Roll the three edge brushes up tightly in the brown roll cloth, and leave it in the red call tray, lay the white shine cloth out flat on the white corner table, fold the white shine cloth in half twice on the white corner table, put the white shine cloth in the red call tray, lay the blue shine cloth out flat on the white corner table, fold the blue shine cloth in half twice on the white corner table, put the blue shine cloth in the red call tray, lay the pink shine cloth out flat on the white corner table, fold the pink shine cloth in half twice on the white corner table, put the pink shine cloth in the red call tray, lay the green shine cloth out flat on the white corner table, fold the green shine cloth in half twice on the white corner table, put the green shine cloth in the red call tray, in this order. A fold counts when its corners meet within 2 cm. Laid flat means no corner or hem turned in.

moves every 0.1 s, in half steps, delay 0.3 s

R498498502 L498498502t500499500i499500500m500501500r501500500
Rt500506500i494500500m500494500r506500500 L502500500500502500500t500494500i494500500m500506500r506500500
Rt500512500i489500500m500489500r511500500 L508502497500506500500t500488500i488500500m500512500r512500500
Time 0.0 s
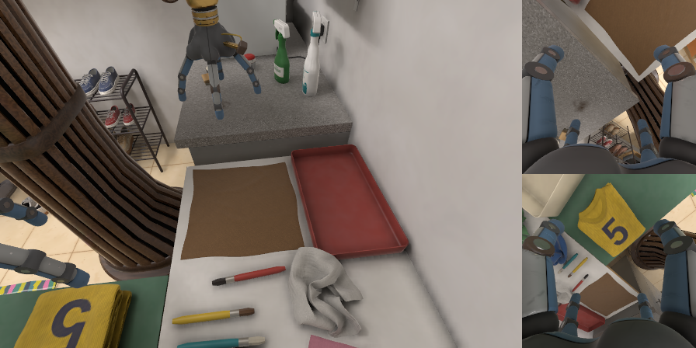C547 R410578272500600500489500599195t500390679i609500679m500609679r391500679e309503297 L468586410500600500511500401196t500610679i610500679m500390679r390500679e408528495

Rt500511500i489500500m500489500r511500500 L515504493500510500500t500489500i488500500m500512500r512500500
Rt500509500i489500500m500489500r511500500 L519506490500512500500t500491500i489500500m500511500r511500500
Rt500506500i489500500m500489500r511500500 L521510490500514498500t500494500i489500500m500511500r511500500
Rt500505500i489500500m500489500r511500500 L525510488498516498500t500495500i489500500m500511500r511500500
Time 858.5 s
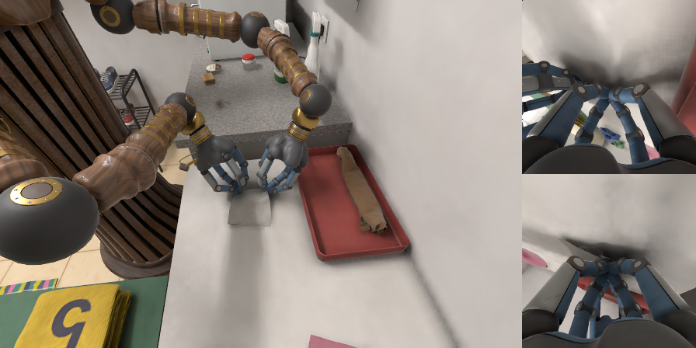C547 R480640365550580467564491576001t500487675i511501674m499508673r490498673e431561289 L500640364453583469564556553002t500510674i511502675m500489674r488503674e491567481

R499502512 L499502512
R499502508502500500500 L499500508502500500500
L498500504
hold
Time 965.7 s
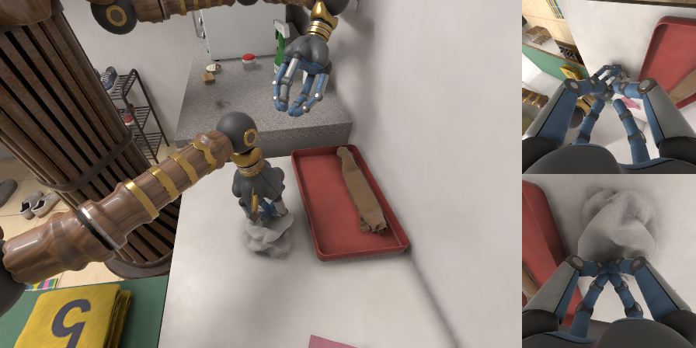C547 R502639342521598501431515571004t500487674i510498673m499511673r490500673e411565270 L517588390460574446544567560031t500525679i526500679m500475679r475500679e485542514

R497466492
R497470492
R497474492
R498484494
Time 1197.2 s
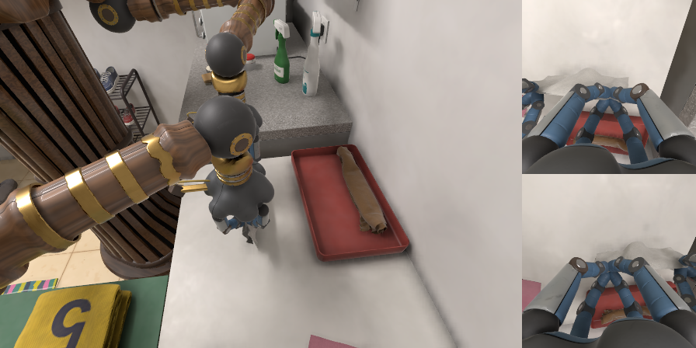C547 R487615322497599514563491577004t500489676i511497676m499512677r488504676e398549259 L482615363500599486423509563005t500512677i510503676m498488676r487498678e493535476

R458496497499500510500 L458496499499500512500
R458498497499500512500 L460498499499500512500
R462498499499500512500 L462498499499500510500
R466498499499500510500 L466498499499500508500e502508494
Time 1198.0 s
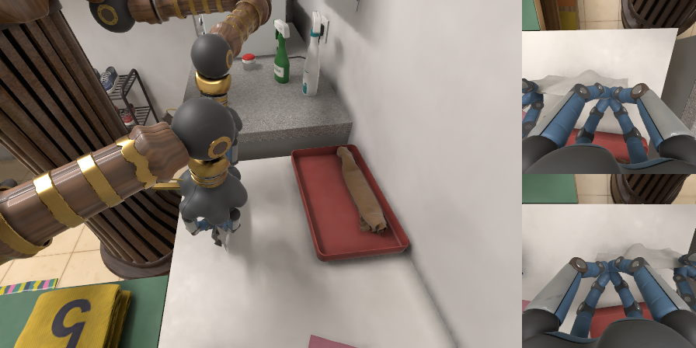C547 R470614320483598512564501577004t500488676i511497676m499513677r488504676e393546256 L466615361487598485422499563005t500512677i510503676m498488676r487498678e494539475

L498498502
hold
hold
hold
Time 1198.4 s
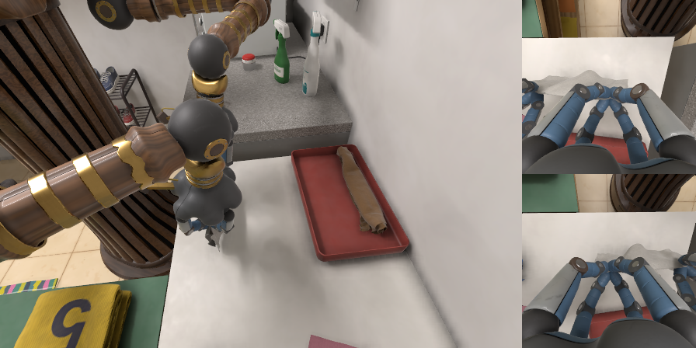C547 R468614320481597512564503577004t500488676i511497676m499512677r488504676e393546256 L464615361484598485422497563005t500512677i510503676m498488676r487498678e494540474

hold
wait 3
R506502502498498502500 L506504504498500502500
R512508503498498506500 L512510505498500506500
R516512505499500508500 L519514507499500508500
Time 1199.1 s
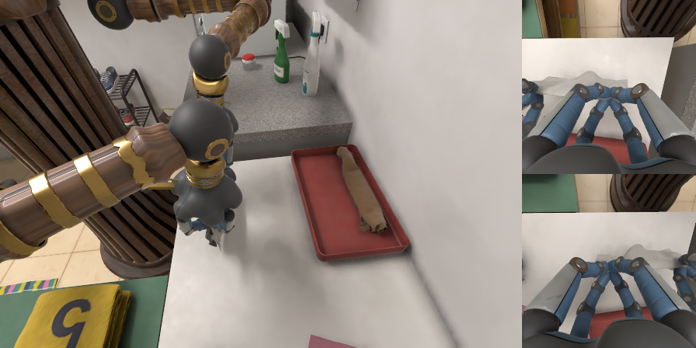C547 R468614320481597512564503577004t500488676i511497676m499512677r488504676e393546256 L464615361484598485422497563005t500512677i510503676m498488676r487498678e494540474

R520514504499500508500 L520516504499500510500
R520514504499500508500 L522514504499500510500
R523514506499500508500 L522514504499500508500
R525512506499500508500 L523514506499500508500
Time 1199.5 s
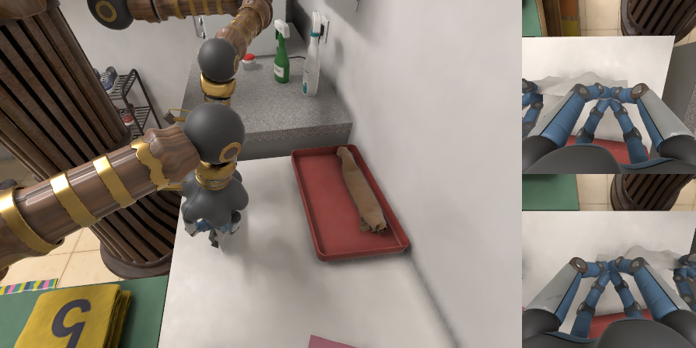C547 R471617320476597511563506577004t500488676i511497676m500513677r488504676e399547259 L467617362480597484422494563005t500512677i510503676m498488676r487498678e494545477

R524512504497500508500 L525514506499500508500
R526514504497500508500 L527514506499500508500
R529516506499500508500e545504533 L529514506499500508500e498518502
R529516506499500508500 L528514504499500510500
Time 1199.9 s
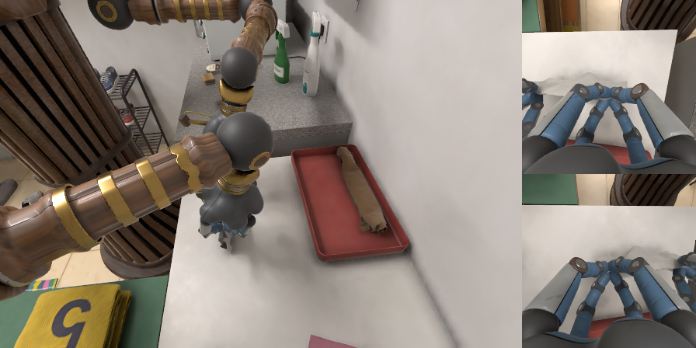C547 R476620321470595511563511577004t500488676i511497676m500512677r488504676e407549264 L472621362472595483423489563005t500512677i510503676m498488676r487498678e493550479

R528516504499500508500 L528516504499498510500
R529520506499500508500 L529522506499498508500
R531524506499500508500 L533526505499500508500
R528524504497500508500 L528524504499500508500
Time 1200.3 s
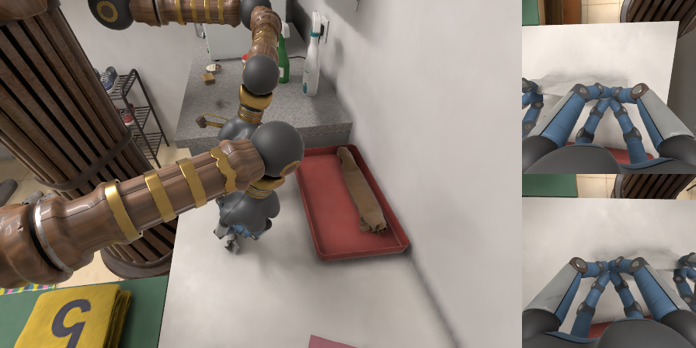C547 R483624321463592510562516577004t500488676i511497676m500512677r488504676e415550271 L478624363465592483424483563005t500512677i510503676m498488676r487498678e493555479

R522520504496500506500e539498539 L522520504498500506500
R510510503e522490522 L510510503
Re513492511 L500502502500500500500
hold
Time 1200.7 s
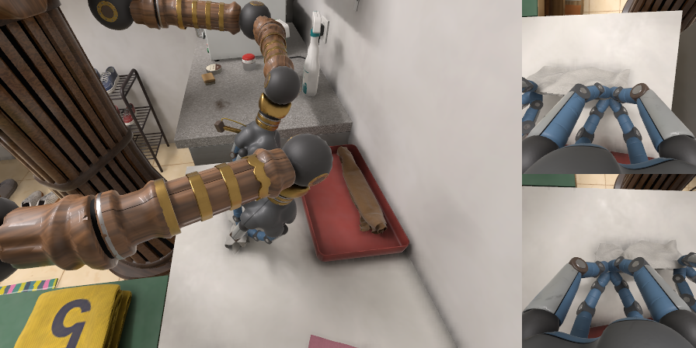C547 R489629322456589509561522577004t500488676i511497676m500512677r488504676e423552279 L485630364459589482425479563005t500512677i510503676m498488676r487498678e492561479

hold
hold
hold
R496488500502500498500 L496488500500500498500
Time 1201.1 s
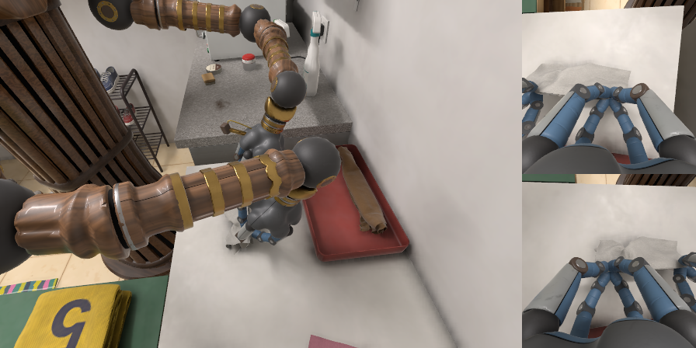C547 R490630322456589509560522576004t500488676i511497676m500512677r488504676e424550280 L486631364459589482425478563005t500512677i510503676m498488676r487498678e492561479

R492476501502500496500 L492476501500500496500e504480496
R488466499502500494500 L488466501502500494500
R486462499502500494500 L486460501501500492500
R484460499501500492500 L484458499501500492500
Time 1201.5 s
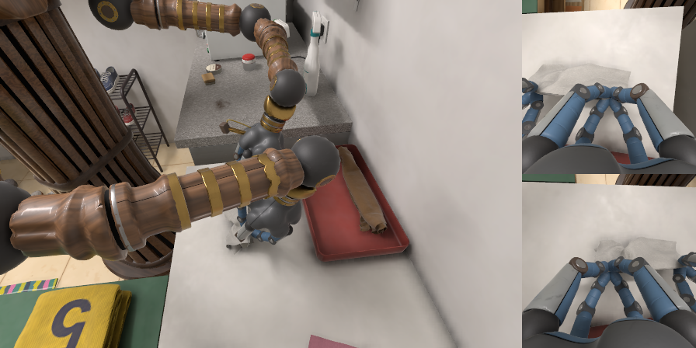C547 R490628322457590509561521577004t500488676i511497676m500512677r488504676e423549278 L485628364460590482425479563005t500512677i510503676m498488676r487498678e492559479

R482462499501500492500 L484462499502500494500
R482468499502500494500 L482470499502500494500
R480476500502500496500 L480476500500500494500
R474484498502500496500e481494483 L476484500500500496500
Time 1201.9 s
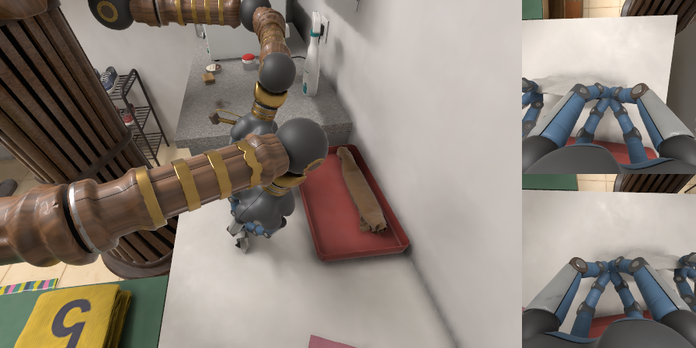C547 R487620322463592510562517577004t500488676i511497676m500512677r488504676e417545273 L482620363465592483424483563005t500512677i510503676m498488676r487498678e493552479

R470490498e480492480 L470490498500500498500
R462492497502500498500 L460492497500500498500e501492492
R456494498502500498500 L456494498500500496500e501490492
R450494496500500498500 L450494498
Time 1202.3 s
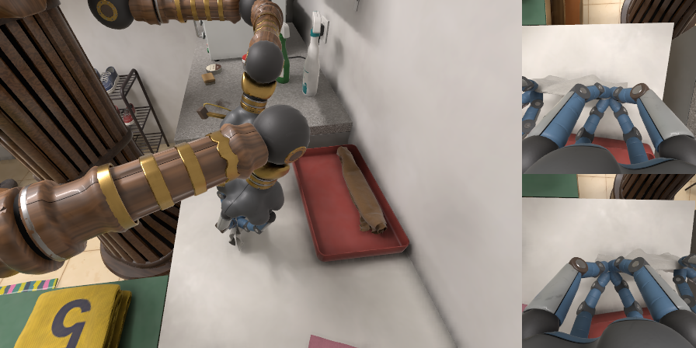C547 R482616321466593511562514577004t500488676i511497676m500512677r488504676e412543268 L477617363469593483423486562005t500512677i510503676m498488676r487498678e493549479

R448494496 L446496496
R448496496500500500500 L446496496500500500500
R448498496e464504479 L448496498
R446498496e460500477 L448498498
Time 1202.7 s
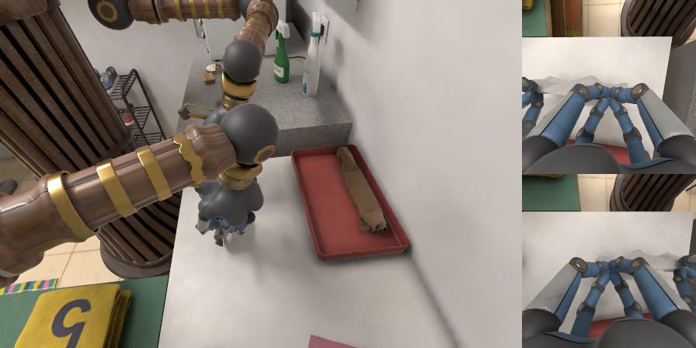C547 R471615320468594511562513577004t500489676i511497676m500512677r488504676e403543262 L467616362471594483423487562005t500512677i510503676m498488676r487498678e494547478

R444498496e462500479 L446500496e501498482
R442500497e462504481 L442500497
R441498495e456504479 L440498497
R439500495e454504480 L438502497500500500500
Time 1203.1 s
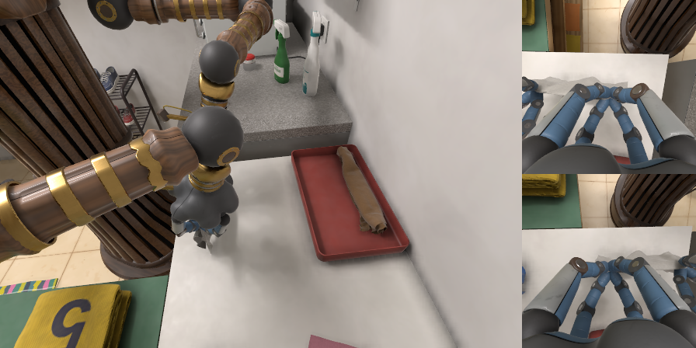C547 R459615319468594511563512577004t500489676i511497676m500512677r488504676e393543256 L455616360471594483423487562005t500512677i510503676m498488676r487498678e494546475

R440500497e459502483 L438502497
R442502497e457504483 L442502499
R448500496e463502487 L448500498
R454502498e469504490 L454502498
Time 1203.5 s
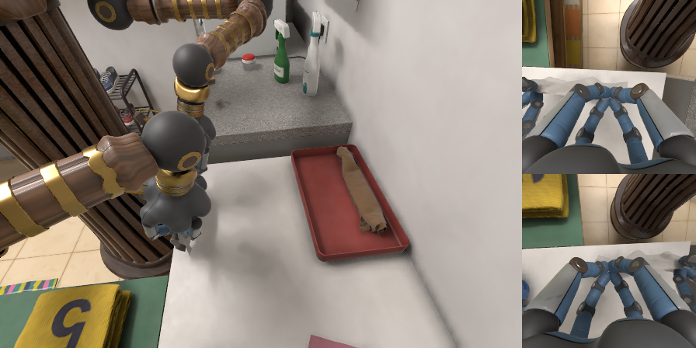C547 R446616317468594511563512577004t500489676i511497676m500513677r488504676e382543251 L442616359471594483423488562005t500512677i510503676m498488676r487498678e494546470

R462504499e473510492 L460504499
R468506499e477508494 L468506499
R472510500e479508494 L472512500
R478514500e488508497 L478516502
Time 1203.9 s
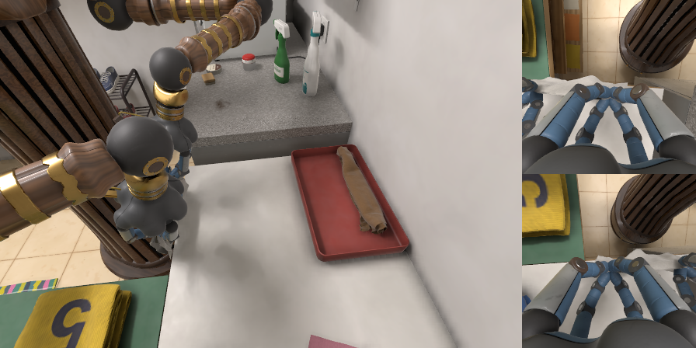C547 R436616316468594511563512577004t500489676i511497676m500513677r488504676e374543249 L432617358471594483423487562005t500512677i510503676m498488676r487498678e494545465

R486516501500500500500 L486516501
R494522502 L492522503
R498526502500500502500 L498526502498500502500
R498532502500500504500 L500532504498500504500
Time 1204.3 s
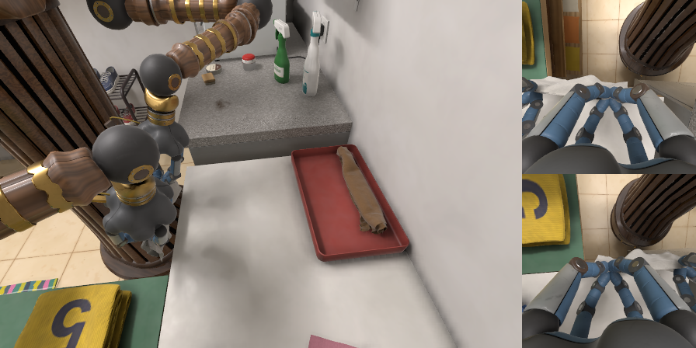C547 R431620316468594511563512577004t500489676i511497676m500513677r488504676e370545247 L427620357471594483423487562005t500512677i510503676m498488676r487498678e494548462

R500534504500500504500 L500534504500500504500
R500528504 L498530502
R498520502498500502500 L498522502498500502500
R496510502 L498510502
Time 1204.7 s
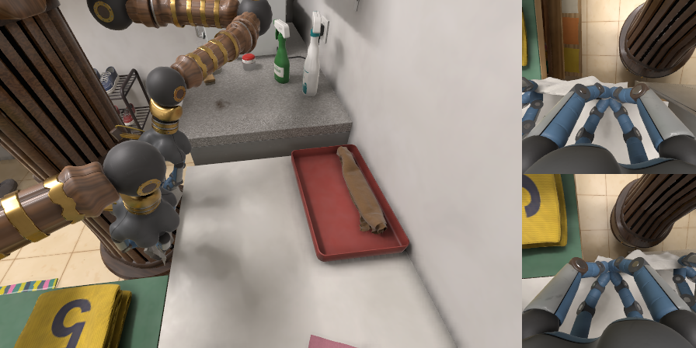C547 R431627316466593511562514577004t500489676i511497676m500513677r488504676e371550248 L427627358469593483423486562005t500512677i510503676m498488676r487498678e493553463

R498502502 L500502504500500500500
hold
L498498502
hold
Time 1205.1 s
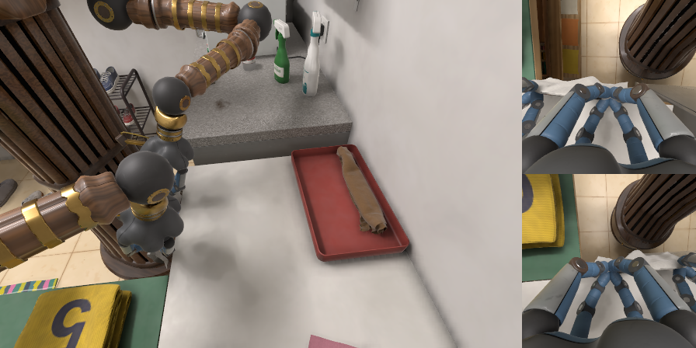C547 R431630316464593511562515577004t500489676i511497676m500513677r488504676e372551248 L427631358468593483423485562005t500512677i510503676m498488676r487498678e493556464

hold
hold
hold
hold
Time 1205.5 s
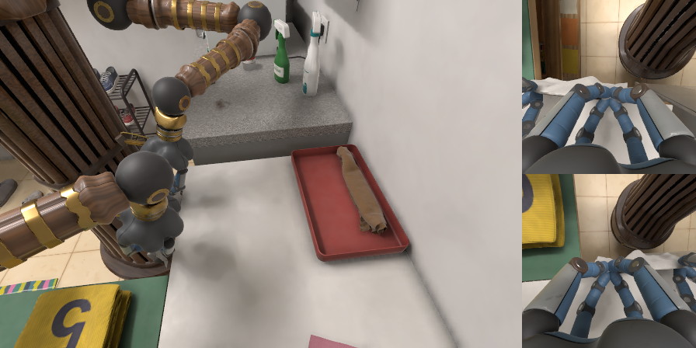C547 R431630316465593511562515577004t500489676i511497676m500513677r488504676e372551248 L427631358468593483423485562005t500512677i510503676m498488676r487498678e493556464

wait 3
R506502504 L506502504498500502500
R514506505500500502500 L512506505
R521510506498500504500e533502509 L520510504500500504500e499508512
R523512506498500504500e537500511 L522512504500500506500e499510516
R525512506498500504500 L525514506498500506500
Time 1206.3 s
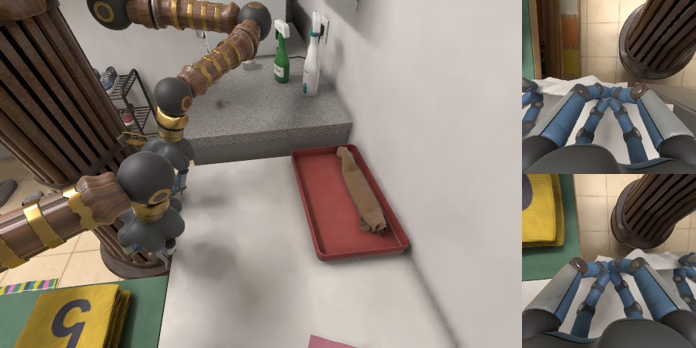C547 R432631316464593511562515577004t500489676i511497676m500513677r488504676e374552249 L428631358467593482423485562005t500512677i510503676m498488676r487498678e493557465

R526512504498500504500 L525514506498500504500
R526510504498500504500 L525512506498500504500
R527512506498500506500 L526512504498500506500
R527512506498500506500 L527512506500500506500
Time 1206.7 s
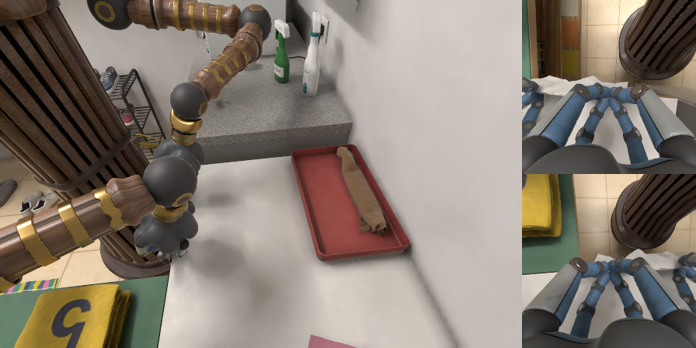C547 R438634317460591510561518577004t500489676i511497676m500513677r488504676e381553252 L434634358463591482424482563005t500512677i510503676m498488676r487498678e492560469

R527512506498500504500 L529512506500500506500
R527510506498500504500 L528510504498500504500
R526508504498500504500 L526508504498500504500
R526506504500500504500 L525506506498500504500e497510508
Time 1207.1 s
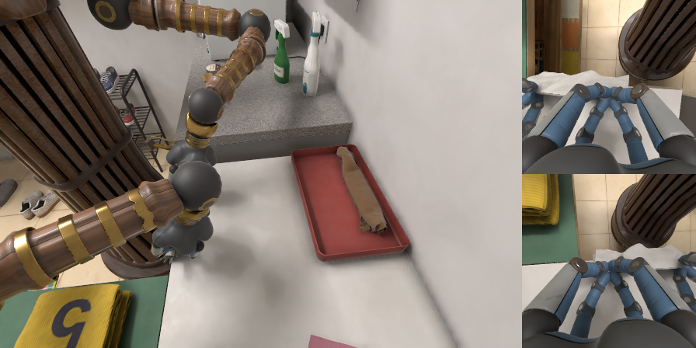C547 R444637317456589509561522577004t500488676i511497676m500513677r489504676e389555255 L440637359459589482425478563005t500512677i510503676m498488676r487498678e492564473

R524504504500500504500 L525506506500500504500e499506508
R525502506498500504500 L524504504500500504500e498506506
R523502506 L524504504498500504500e498508506
R522502504498500502500 L522502504498500504500e498508504
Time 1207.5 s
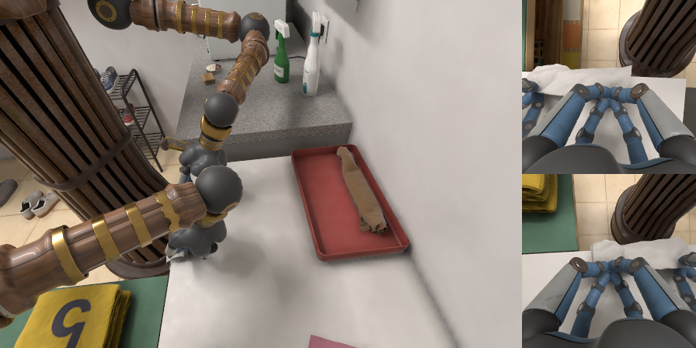C547 R450639318453588510560524577004t500488676i511497676m500513677r489504676e396556259 L446639360455588481426476563005t500512677i510503676m498488676r487498678e491566475

R522502504498500504500 L520502504e498508500
R522500504 L522500504500500502500
R522500504 L525500506
R526500504e528498518 L525500506
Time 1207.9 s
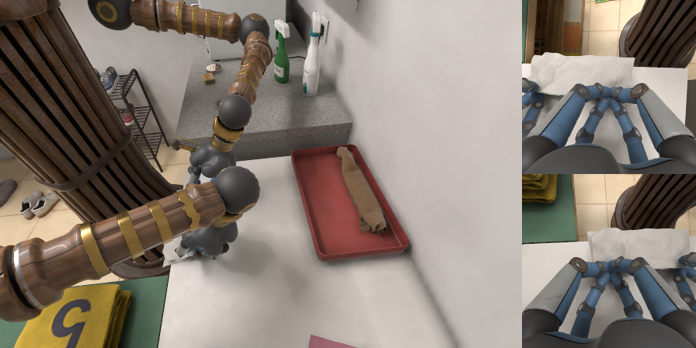C547 R455639319450586509559526576004t500488676i511497676m500513677r489504676e402557262 L451640360453586481427474563005t500512677i510503676m498488676r487498678e491567477

R529498506 L526500504
R529498506 L530500504
R531498506 L533500505
R528500504 L529498506
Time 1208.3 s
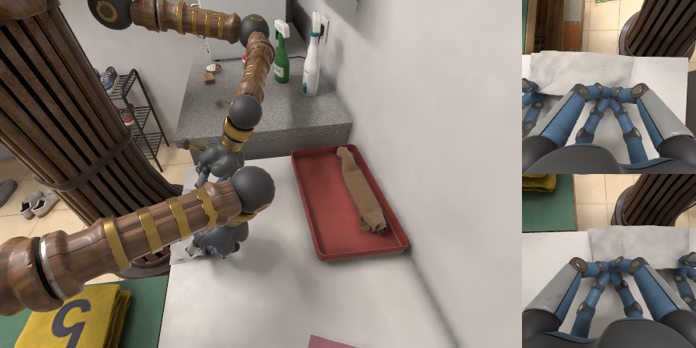C547 R461640319449586509559527576004t500488676i511497676m500513677r489504676e407557265 L457640361452586481427473563005t500512677i510503676m498488676r487498678e491568478

R526500504 L524498504
R520498502 L520498504
R514498503 L514500503
L508500501
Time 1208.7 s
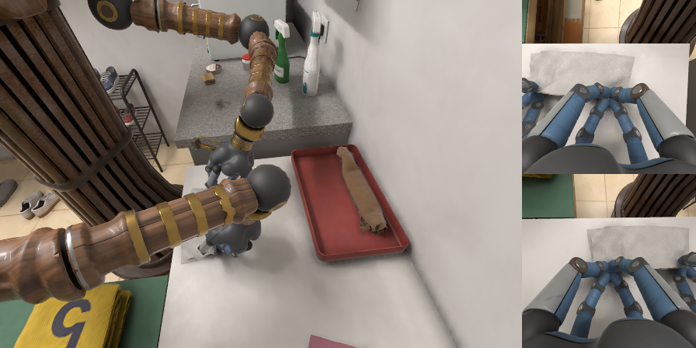C547 R468640320450586509559527576004t500488676i511497676m500513677r489504676e411557269 L464640361452586481427473563005t500512677i510503676m498488676r487498678e491568478

R500498502 L500498502
R498498502500500500500
hold
hold
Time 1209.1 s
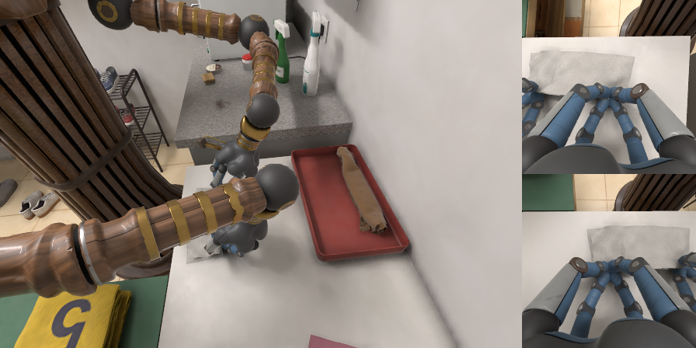C547 R470640320450586509559527576004t500488676i511497676m500513677r489504676e413557270 L466640362452586481427473563005t500512677i510503676m498488676r487498678e491568478

R504498502 L506500502e502494496
R512498503 L512500503
R518500505500500502500 L518500505500500502500
R522500504e528498524 L522500504
R524500504 L524500504
